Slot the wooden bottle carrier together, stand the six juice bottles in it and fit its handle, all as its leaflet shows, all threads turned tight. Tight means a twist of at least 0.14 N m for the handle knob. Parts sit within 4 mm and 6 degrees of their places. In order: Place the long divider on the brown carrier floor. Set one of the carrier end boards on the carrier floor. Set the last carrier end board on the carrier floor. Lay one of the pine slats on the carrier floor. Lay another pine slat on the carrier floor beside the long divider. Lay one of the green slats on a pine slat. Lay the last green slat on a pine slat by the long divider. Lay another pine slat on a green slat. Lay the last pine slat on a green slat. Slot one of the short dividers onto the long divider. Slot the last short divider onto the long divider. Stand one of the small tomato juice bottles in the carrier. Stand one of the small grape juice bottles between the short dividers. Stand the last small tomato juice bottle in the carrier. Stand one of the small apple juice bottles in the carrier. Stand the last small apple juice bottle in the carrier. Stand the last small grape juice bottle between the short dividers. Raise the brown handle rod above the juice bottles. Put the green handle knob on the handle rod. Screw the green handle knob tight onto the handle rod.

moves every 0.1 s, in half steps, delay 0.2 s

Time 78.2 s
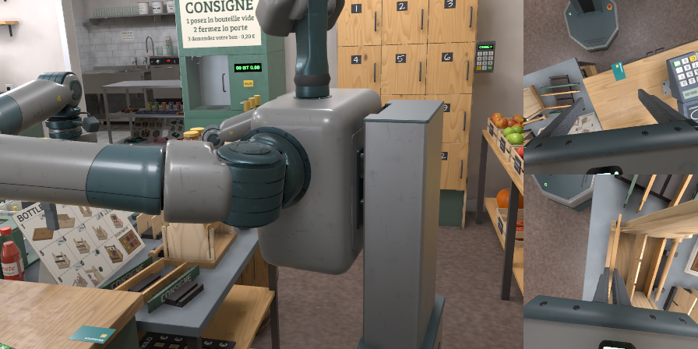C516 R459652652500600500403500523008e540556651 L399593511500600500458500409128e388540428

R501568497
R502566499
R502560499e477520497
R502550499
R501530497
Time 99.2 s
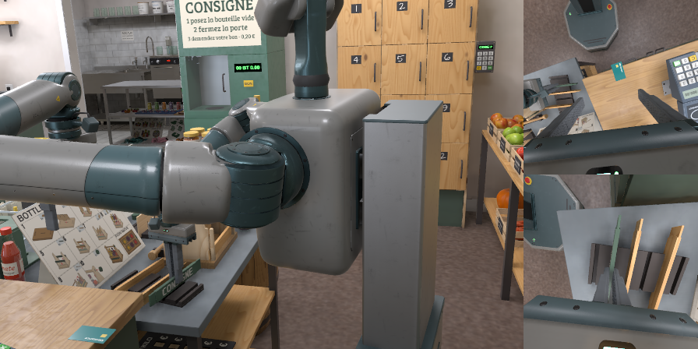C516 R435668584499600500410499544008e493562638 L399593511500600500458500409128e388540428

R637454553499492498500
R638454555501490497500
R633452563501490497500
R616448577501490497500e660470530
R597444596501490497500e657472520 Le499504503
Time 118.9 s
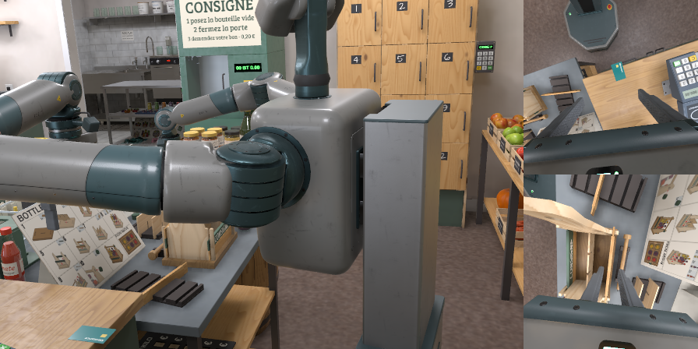C516 R422631654500600499404500528034e504544642 L399593511500600500458500409128e388540428

R447510364500508500500
R459522361500510500500
R478538362500510500500e446508472
R496550365500510500500e455508476
R516564371500510500500
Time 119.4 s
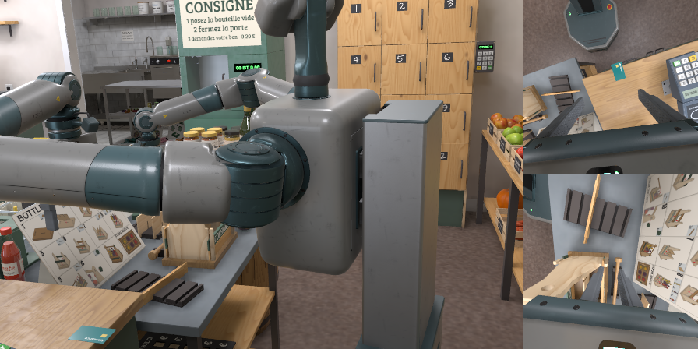C516 R411632629500600500406500534034e493543637 L399593511500600500458500409128e388540428

R532574378500510500500
R542582384498510501500
R547586388498508501500
R548586390498508501500
R548584394498508501500
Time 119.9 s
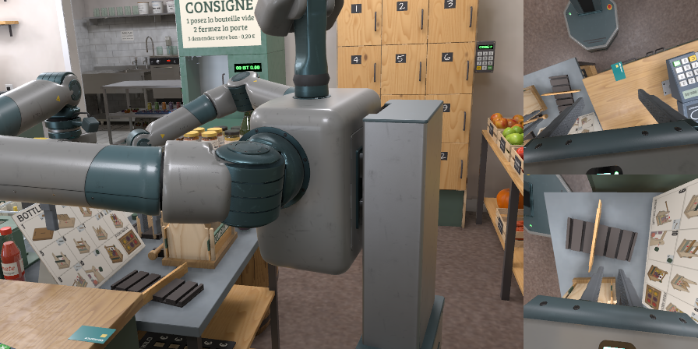C516 R414646605500600501408500540034e488547634 L399593511500600500458500409128e388540428

R538576419
R525564448
R512542474
Re489514493
R502506496
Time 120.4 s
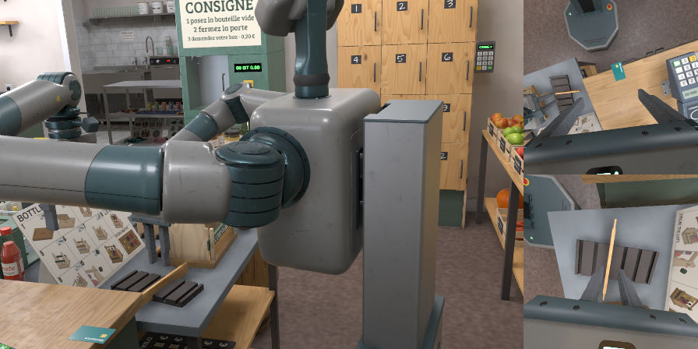C516 R421661588499600500410499544034e484555632 L399593511500600500458500409128e388540428

hold
hold
hold
hold
hold
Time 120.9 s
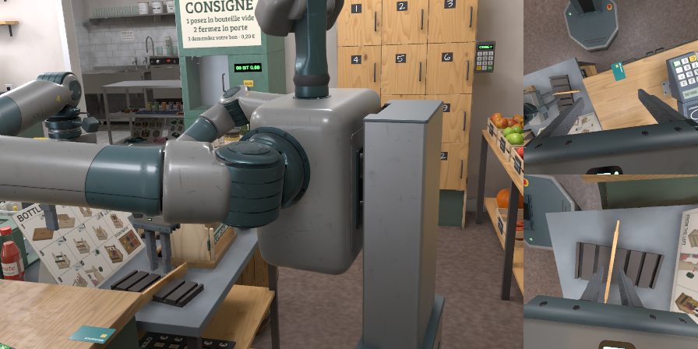C516 R422663588499600500410500544034e483555632 L399593511500600500458500409128e388540428

R501498502
hold
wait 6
R503514498502502499500
R503530498
R503548498
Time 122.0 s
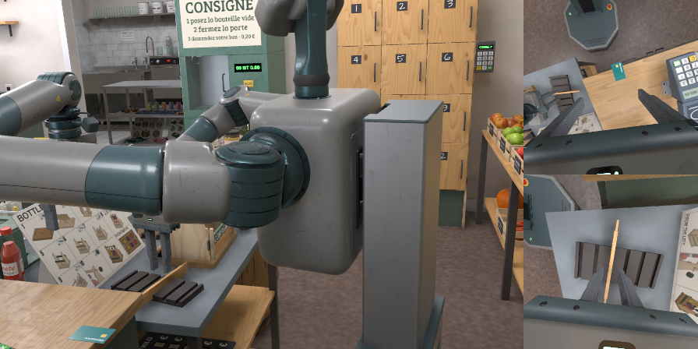C516 R422663588500600500410500544034e483555632 L399593511500600500458500409128e388540428

R503558498
R502552499
R502540499500500500500
R502522499
hold
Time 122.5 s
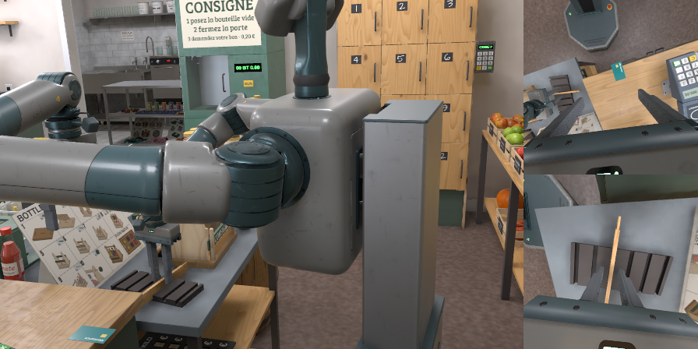C516 R422673588500600500411500545034e481561630 L399593511500600500458500409128e388540428

hold
hold
R502498499500500500466
hold
hold
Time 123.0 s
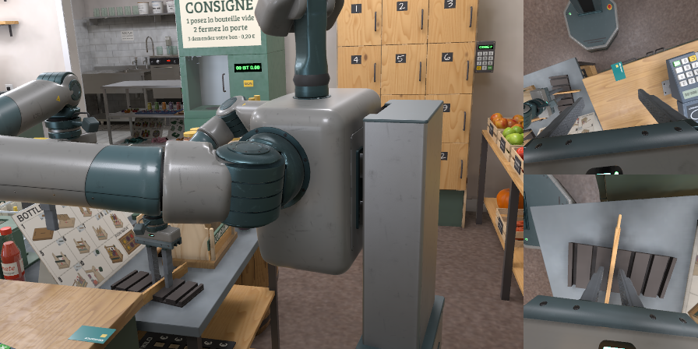C516 R422675588500600500411500545020e481562630 L399593511500600500458500409128e388540428

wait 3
R502484499
R502468499
R502444499e502466503
R502422499e507450508
R502394499e511436507 Le499502503
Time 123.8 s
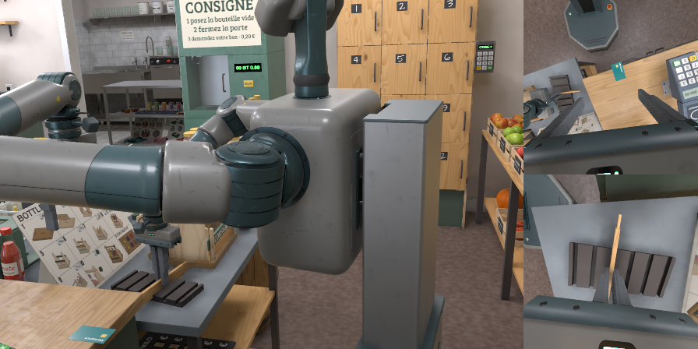C516 R422672588500600500411500545008e482560630 L399593511500600500458500409128e388540428

R502374499e519428512
R502358499e520422509
R504352500e523416507
R515354505
R527358514499498498500
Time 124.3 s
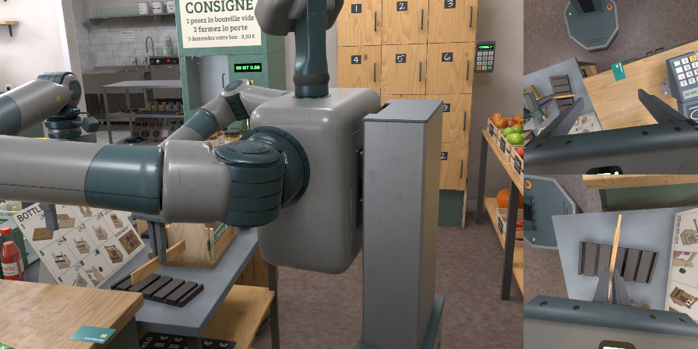C516 R422651588500600500411500545008e486545633 L399593511500600500458500409128e388540428

R552376532499496498500
R577398547499492498500
R601430563499490498500
R614460574502490499500e625486549
R616484584502488499500
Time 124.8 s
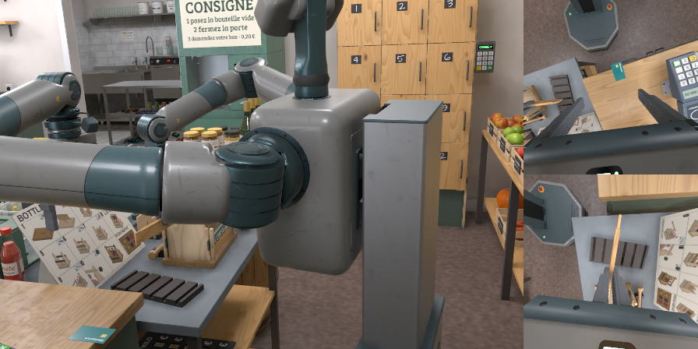C516 R430626593500600500409500542008e501534639 L399593511500600500458500409128e388540428

R612500594502488499500
R598512605499488498500
R585522615499488498500
R565530624501488497500e598534520
R550536631502488499500e580530513
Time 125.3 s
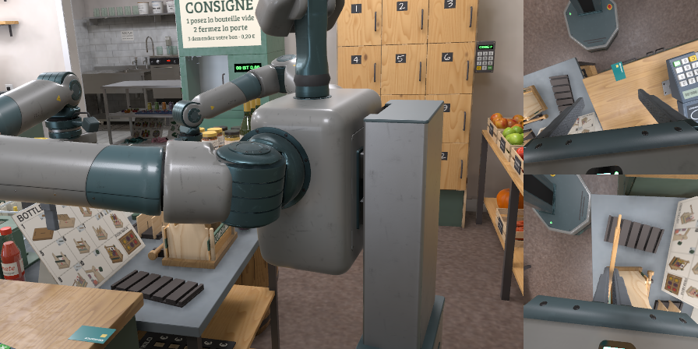C516 R451624611500600500406500535008e528537648 L399593511500600500458500409128e388540428

R534540634502488499500
R525544634503488501500
R516548632503488501500
R511552624503490501500
R502552590
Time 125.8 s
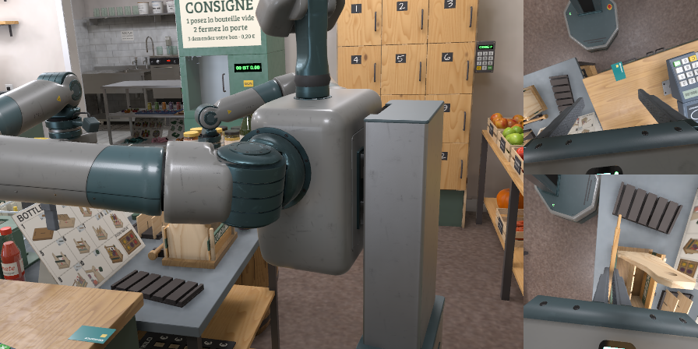C516 R459632637500600499404501527008e541544650 L399593511500600500458500409128e388540428

R498550550
R494534517e477506500
R495518503
hold
hold
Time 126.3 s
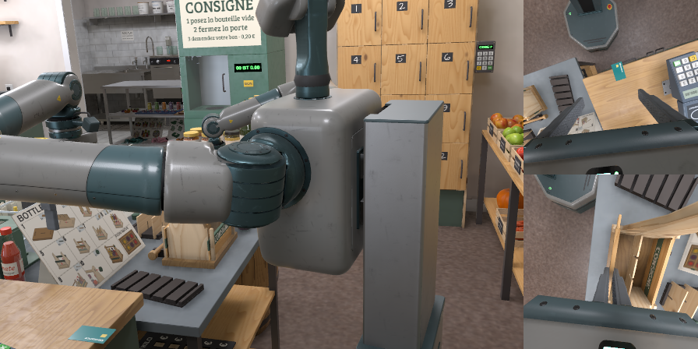C516 R459641652500600500403500524008e540547650 L399593511500600500458500409128e388540428

hold
hold
hold
hold
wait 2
R501496495
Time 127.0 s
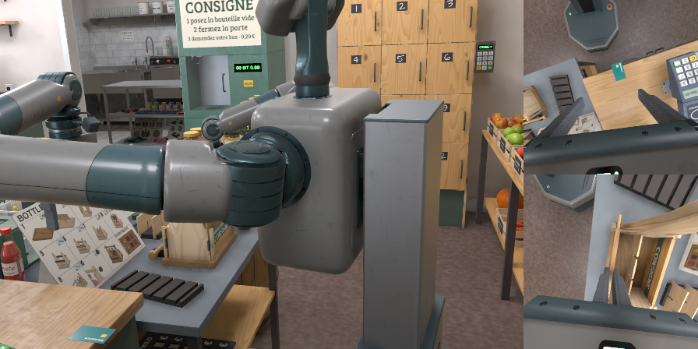C516 R459642652500600500403500524008e540547650 L399593511500600500458500409128e388540428

hold
hold
R501496497
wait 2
R501498497
R501504497
R502508499
R502512499
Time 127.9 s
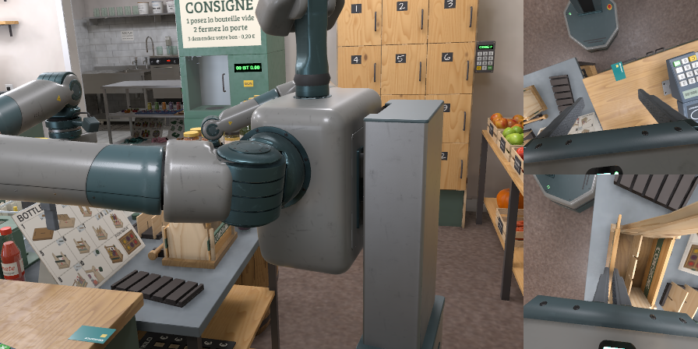C516 R459642652500600500403500524008e540547650 L399593511500600500458500409128e388540428

R502512499
R501512497
R501512497
R501510497
hold
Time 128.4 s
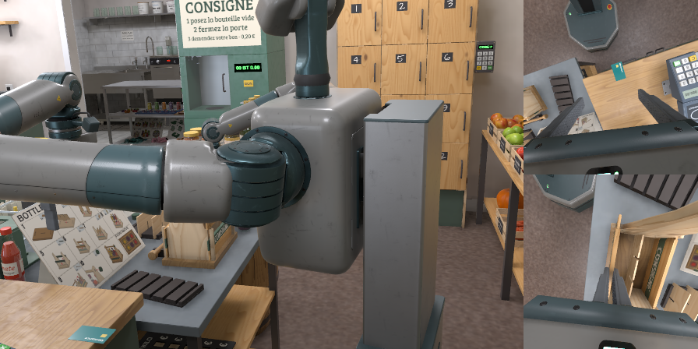C516 R459645652500600500403500524008e539548650 L399593511500600500458500409128e388540428

hold
R501500497
hold
hold
hold
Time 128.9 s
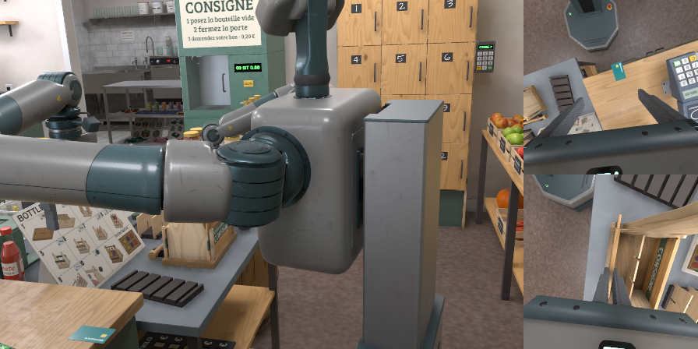C516 R459646652500600500403500524008e539548650 L399593511500600500458500409128e388540428

R502510499
R502524499
R503536498
R502540496501498502500
R502530496
hold
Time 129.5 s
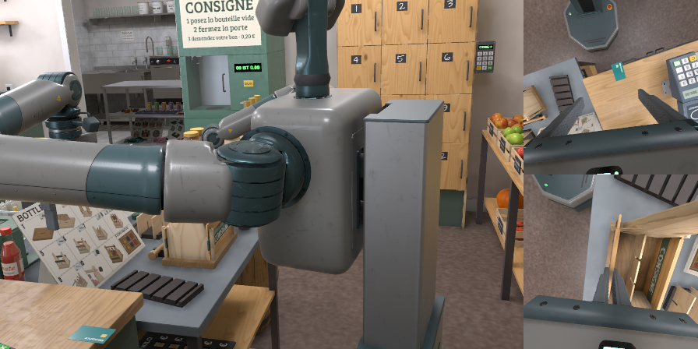C516 R459650652500600500403500524008e538550650 L399593511500600500458500409128e388540428

hold
hold
hold
hold
R501498497500500500522
hold
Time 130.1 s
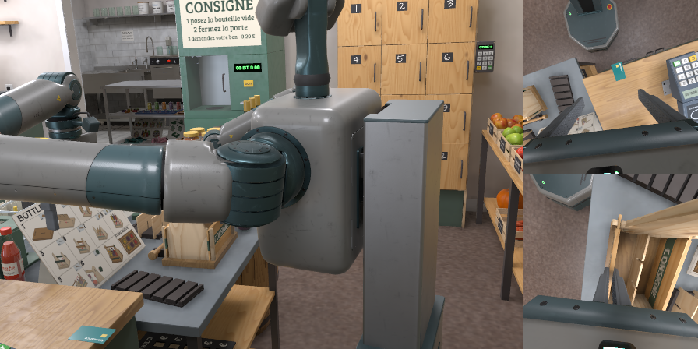C516 R459653652499600500403499523008e538551650 L399593511500600500458500409128e388540428

hold
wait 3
R501482497
R502464496
R512440493
R525426487
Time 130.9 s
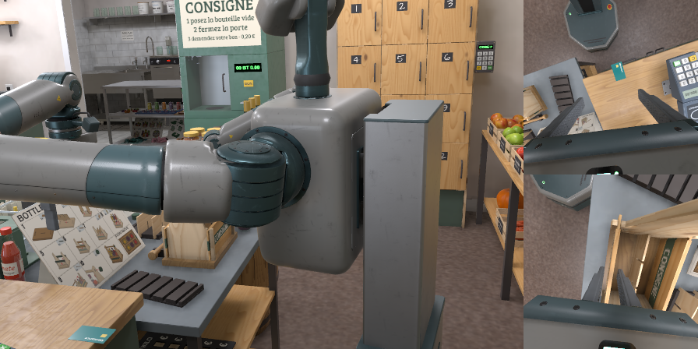C516 R459653652500600500403499523030e538551650 L399593511500600500458500409128e388540428

R553432475e556480499
R578452463
R585488459
R573514463499500498500
R550524475
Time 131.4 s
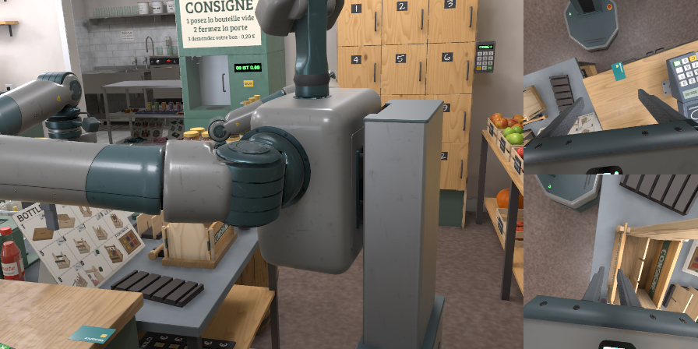C516 R467641648499600501403499523030e551548650 L399593511500600500458500409128e388540428

hold
hold
hold
hold
hold
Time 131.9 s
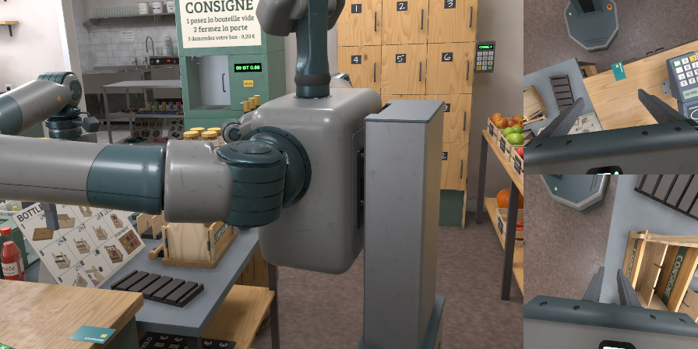C516 R475645645500600500403500523030e556550650 L399593511500600500458500409128e388540428

hold
B500499499
B503492492
B508480479
B514466465
B517454453
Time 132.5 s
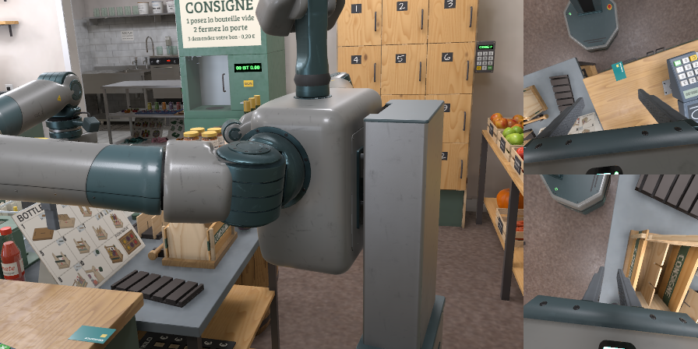C516 R478644647500600501403500524030e561550653 L400593514500600500457500410128e387540436

B519446446
B520444443
B519447446
B517455453
B513466465
